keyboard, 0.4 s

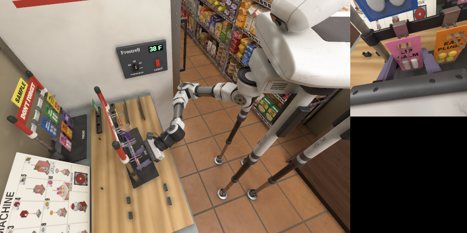R -183 710 306, -81 40 -43, -47 0 88, 54. Base. Camera 1683, -1 78 63, 100 1 0

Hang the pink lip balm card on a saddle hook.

> z12
